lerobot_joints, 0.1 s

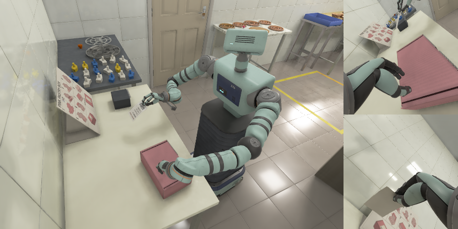R joints 35 44 -37 128 -20 -80 96, 561 -183 192, 90 -8 -42, 42 -3 91, 0, tips 13 32 104, 17 41 105, 4 43 105. L joints 83 47 -54 46 140 -94 -30, 649 220 124, -11 -4 -99, -31 95 0, 30, tips 13 -19 104, 18 -61 105, 3 -61 105. Torso joints 192. Base. Camera 895 595 871, -41 -62 -67, -85 52 5
{"right_j1.pos": 34.5, "right_j2.pos": 43.8, "right_j3.pos": -36.7, "right_j4.pos": 127.9, "right_j5.pos": -20.0, "right_j6.pos": -79.7, "right_j7.pos": 96.2, "right_grip.pos": 0, "right_thumb_x.pos": 12.8, "right_thumb_y.pos": 32.3, "right_thumb_z.pos": 104.2, "right_index_x.pos": 17.1, "right_index_y.pos": 40.9, "right_index_z.pos": 105.0, "right_middle_x.pos": 3.6, "right_middle_y.pos": 43.0, "right_middle_z.pos": 105.1, "left_j1.pos": 83.4, "left_j2.pos": 47.1, "left_j3.pos": -54.4, "left_j4.pos": 45.6, "left_j5.pos": 140.0, "left_j6.pos": -94.4, "left_j7.pos": -29.6, "left_grip.pos": 37, "left_thumb_x.pos": 12.6, "left_thumb_y.pos": -18.6, "left_thumb_z.pos": 104.4, "left_index_x.pos": 17.6, "left_index_y.pos": -60.6, "left_index_z.pos": 105.1, "left_middle_x.pos": 3.1, "left_middle_y.pos": -60.9, "left_middle_z.pos": 105.1, "t1.pos": 191.8, "forward.pos": 0.0, "left.pos": 0.0, "turn_left.pos": 0.0}

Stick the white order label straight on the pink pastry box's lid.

{"right_j1.pos": 39.6, "right_j2.pos": 35.4, "right_j3.pos": -41.5, "right_j4.pos": 123.5, "right_j5.pos": -21.9, "right_j6.pos": -82.6, "right_j7.pos": 94.1, "right_grip.pos": 0, "right_thumb_x.pos": 13.9, "right_thumb_y.pos": 38.2, "right_thumb_z.pos": 102.4, "right_index_x.pos": 17.0, "right_index_y.pos": 39.8, "right_index_z.pos": 104.1, "right_middle_x.pos": 3.7, "right_middle_y.pos": 41.8, "right_middle_z.pos": 104.5, "left_j1.pos": 83.4, "left_j2.pos": 47.1, "left_j3.pos": -54.5, "left_j4.pos": 45.8, "left_j5.pos": 139.8, "left_j6.pos": -94.3, "left_j7.pos": -29.5, "left_grip.pos": 37, "left_thumb_x.pos": 12.7, "left_thumb_y.pos": -18.2, "left_thumb_z.pos": 104.4, "left_index_x.pos": 17.3, "left_index_y.pos": -60.6, "left_index_z.pos": 105.2, "left_middle_x.pos": 3.1, "left_middle_y.pos": -61.1, "left_middle_z.pos": 105.1, "t1.pos": 191.8, "forward.pos": 0.1, "left.pos": 0.1, "turn_left.pos": 0.0}
